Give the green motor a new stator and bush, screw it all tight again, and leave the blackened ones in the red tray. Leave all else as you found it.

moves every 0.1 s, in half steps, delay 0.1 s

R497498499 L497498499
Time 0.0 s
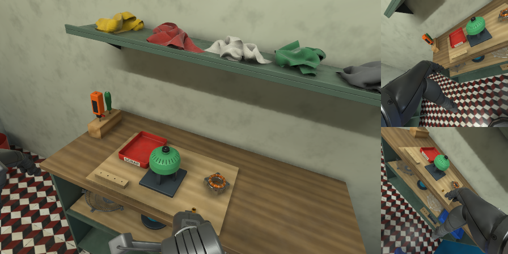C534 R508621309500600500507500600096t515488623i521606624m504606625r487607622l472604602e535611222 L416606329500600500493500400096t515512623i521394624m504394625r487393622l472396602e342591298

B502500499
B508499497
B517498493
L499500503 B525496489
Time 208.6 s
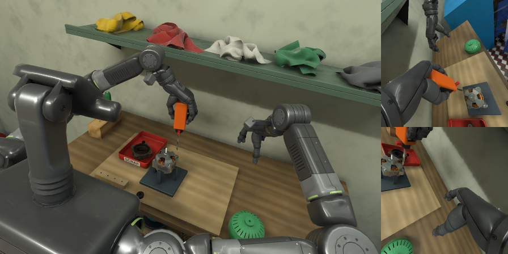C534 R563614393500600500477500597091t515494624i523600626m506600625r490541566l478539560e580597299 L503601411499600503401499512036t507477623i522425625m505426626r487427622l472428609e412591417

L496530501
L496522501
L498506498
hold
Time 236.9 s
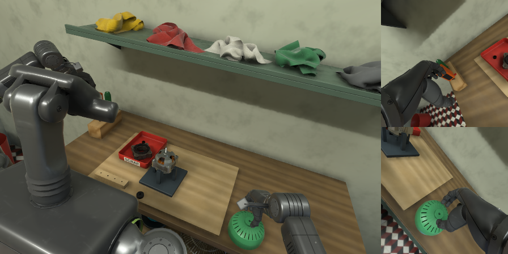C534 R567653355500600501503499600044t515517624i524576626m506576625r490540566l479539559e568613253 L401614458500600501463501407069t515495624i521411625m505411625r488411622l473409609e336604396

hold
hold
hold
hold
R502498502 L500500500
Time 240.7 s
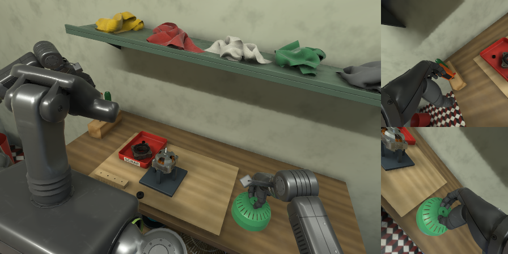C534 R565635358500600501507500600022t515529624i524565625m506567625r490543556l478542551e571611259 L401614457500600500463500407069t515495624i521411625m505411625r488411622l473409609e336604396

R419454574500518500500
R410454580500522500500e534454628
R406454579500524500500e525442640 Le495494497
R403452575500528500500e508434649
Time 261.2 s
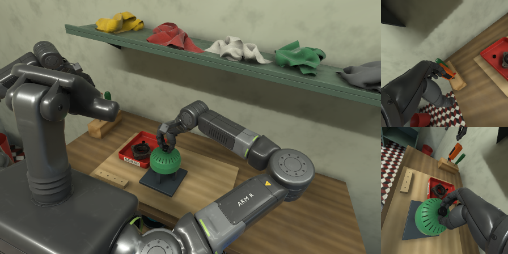C534 R493633408500600500431500573022t515529624i524566625m507567625r490540566l479539559e567588338 L401614458500600500463500407069t515495624i521411625m505411625r488411622l473409609e336603395

R501496496500588500500t502521492i498489496m499488495r500500497l501500497
R502496498500592500500t502521492i498488496r500500497e462438516
R500496500500598500500m500487495r500500497l501501498
R502496500500608500500r500500497l500500498e430434545
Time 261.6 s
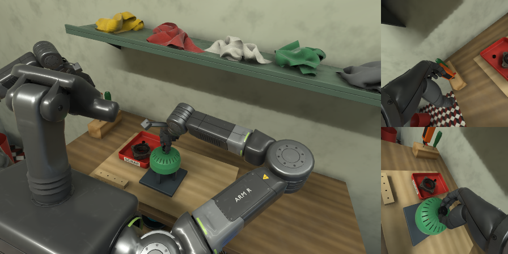C534 R493633408499600500479500598018t515532623i524565625m506566625r490540562l479539556e563579338 L401614458500600500463500407069t515495624i521411625m505411625r488411622l473409609e336603395

R502496500500614500500t502520492i498489496m500488495r500500497l500500498
R502496500500616498500t502518494i498490497m500489496l500500498e403450563
R502496500500616498500t501517494i499491497m500491496r500501498l500501498
R504496499500616500500t501517494e405480556
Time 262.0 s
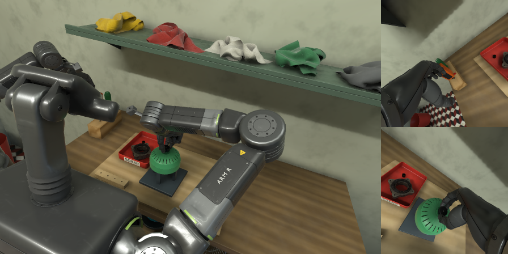C534 R492633408500600500564501577019t516531623i523564625m506565625r490540558l479540553e542566352 L401614458500600500463500407069t515495624i521411625m505411625r488411622l473409609e336603395

R504496499502616500500t501516495i499493498m499492497l500501499
R506496499500616498500t501516495r499501499l500501499e417496544
R506496499500616500500e414486530
R506496499500616500500m500493497r500501499l500501499e419484521
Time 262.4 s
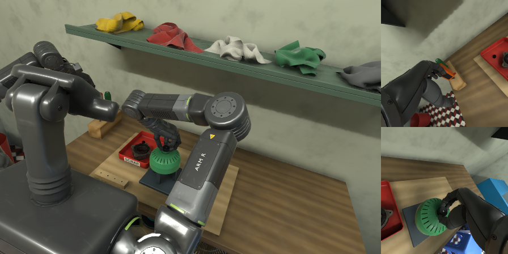C534 R493633409500600500600500505019t515530624i524563624m506565624r490541557l478541551e525564361 L401614458500600500463500407069t515495624i521411625m505411625r488411622l473409609e336603395

R505496497500608500500
R505496497500590500500t502518494r500502499
R505498497500574500500t503521493i499491498m500489497e463500510
R505496497500556500500t502516495i499493498m500492497e441470492
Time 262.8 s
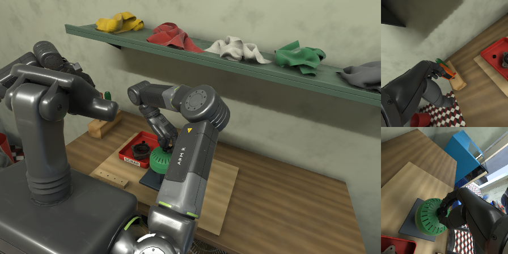C534 R493633409500600500583500444019t514530624i523563624m506565625r490542556l478542551e518565364 L401614458500600500463500407069t515495624i521411625m505411625r488411622l473409609e336603395

R505496497500494502500t501506499i500498500m500497499r500499500e475476489
R504498497500428502500t501500500i500501500m500501500e535500491
R504498497500392502500t500499500i500502500m500502500
R502498498502384500500t499499500i500503500m500503500
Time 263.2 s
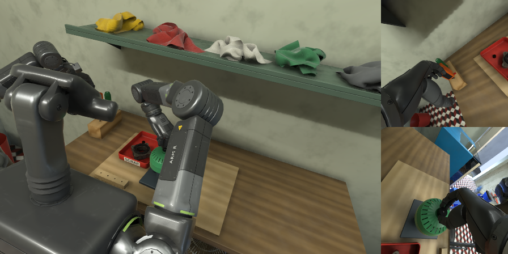C534 R493633409500600500583500444021t515528624i524563625m506565625r490542556l478542550e515562362 L401614458500600500463500407069t515495624i521411625m505411625r488411622l473409609e336603395

R499498494500384500500
R496498493500382500500t498500499
R499498494500382500500t497501499e574490454
R501498496500384500500
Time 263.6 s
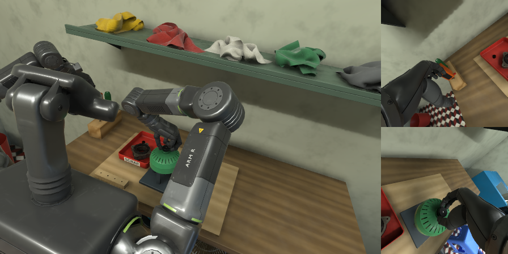C534 R493633409500600500594500533026t515526624i524566625m506568625r490542556l478542550e530558353 L401614458500600500463500407069t515495624i521411625m505411625r488411622l473409609e336603395

R501498496500384500500t500499500i500501500r500499502l500499501e593514448
R501500496500384502500
R501498496500384502500i500501500m500501500l501498503e600544443
R501500496500386502500i500501500r500500502
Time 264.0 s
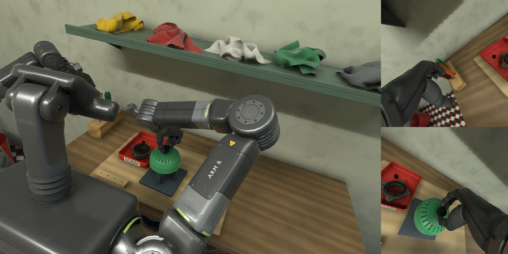C534 R493632408500600500548500588027t514526624i524567625m506568625r490541557l478541551e545561345 L401614458500600500463500407069t515495624i521411625m505411625r488411622l473409609e336603395

R501498496502396502500l501498502
R501498496502406502500i500501500r500501504l500500504e557554468
R502498498500410502500t501503501i500501501m500496501r500499507l500500506
R502498498500412500500e537574501
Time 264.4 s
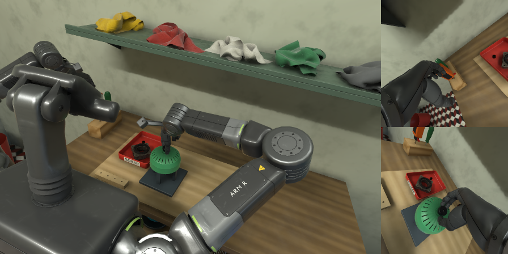C534 R493633408500600500475500597028t514525624i524568625m506569625r490541560l479539555e561572336 L401614458500600500463500407069t515495624i521411625m505411625r488411622l473409609e336603395

R502498498502416500500t501503500i500501500m500499500e532598518
R504500497500464502500t500503499i499497499m500498498
R504500497500530502500t501512496i499492498m500494497r500500498l500500498
R499496496500574500500t501512496m500493497r500500497l501500497
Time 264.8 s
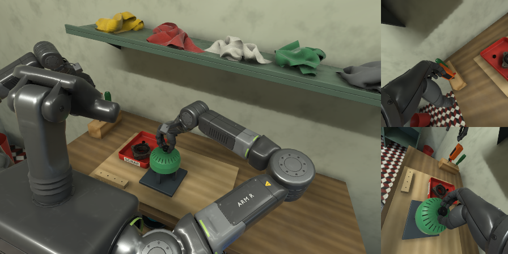C534 R493633408499600500432500573024t515528624i524569625m506567625r490540566l479539559e567587337 L401614458500600500463500407069t515495624i521411625m505411625r488411622l473409609e336604395

R497496496500590498500t501509497m500495498
R498496498500592500500t502511497i499494499m500493498r500500497l501501497e457438521
R500496500502598500500t503514496i499493498m500491497r500500497
R500496500500608500500t503518494i499492497m499490496l500500498e426434546
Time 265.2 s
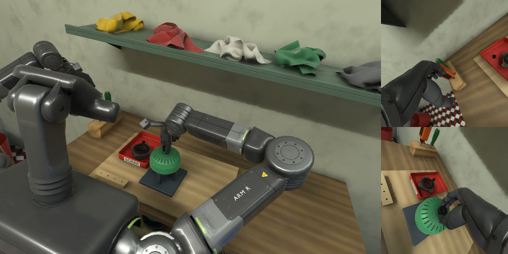C534 R493633408499600499483500599020t514530623i524566625m506566625r491540563l479539556e562577338 L401614458500600500463500407069t515495624i521411625m505411625r488411622l473409609e336603395

R500496500500614498500t503520493i499490497m499490496r500500497l500500498
R500496500500618498500t503523492i498490497m499489496l500500498e398450562
R502496502500616498500r499501497l500501498
R504496501500618498500t504525491i498488497m500487496l500501498e403482557
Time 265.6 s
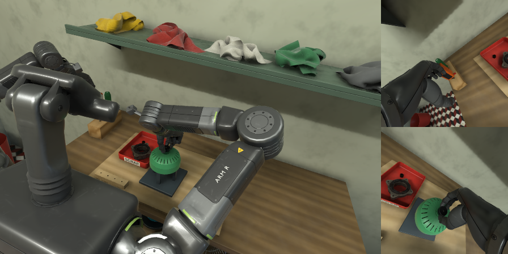C534 R492633408499600500558501581019t514530623i524565624m506565625r491540559l479540553e545565349 L401614458500600500463500407069t515495624i521411625m505411625r488411622l473409609e336603395

R504496501500616498500
R504496501500616498500t504524491i499490497m500489496r500501499l500501499e421504545
R506498499498618500500t504521493i499493497m500491496e421498535
R506498499500618500500t504516495i500495498m500494497r500502499e421492524
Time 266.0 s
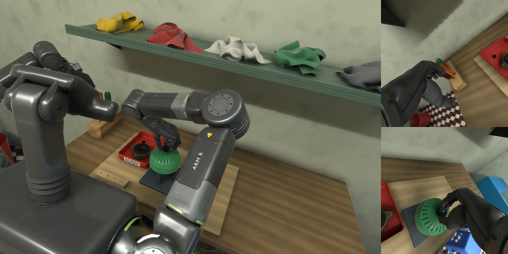C534 R493633409500600500600500502019t514529624i523563625m506564625r490541557l478541551e524563361 L401614458500600500463500407069t515495624i521411625m505411625r488411622l473409609e336603395

R506496499500608500500t504512497i500497499m500496498
R505496497500592500500t504511498i500498500
R507498496498580500500e446490507
R505496497498558500500t504514496i499497499e431468492
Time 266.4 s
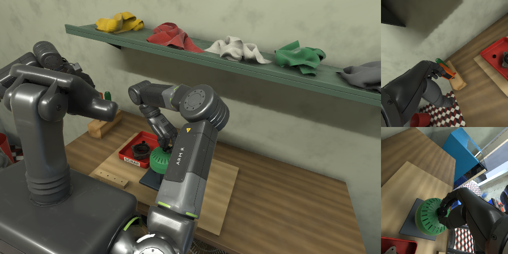C534 R493633409500600501580501440021t514528624i524564625m506565625r490543556l478542551e517565364 L401614458500600500463500407069t515495624i521411625m505411625r488411622l473409609e336603395

R502494498502530500500t503512497i499499500m500498500
Rt502510497
Rt502511497m500496499
R504496497i500498499m500495498
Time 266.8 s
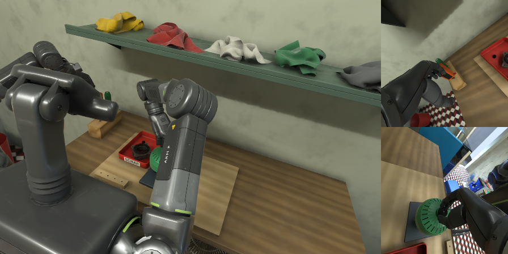C534 R493633409500600501562500421020t516529624i523564625m506565625r490543556l478542551e509561363 L401614458500600500463500407069t515495624i521411625m505411625r488411622l473409609e336603395

R504496497500490500500t501508498m500497499
R503498495498450500500t500502500i500499500m500499500e527506501
R501496496498408500500t500499500i500501500m500501500e557514498
R502496498500386502500i500502500m500502500
